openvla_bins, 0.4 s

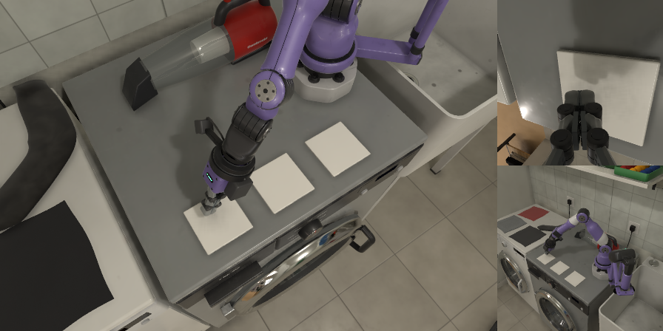R -69 74 612, -36 64 68, 76 -23 61, 0. Camera 615, -2 -47 -88

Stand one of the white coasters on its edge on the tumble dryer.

129 138 141 128 129 130 1
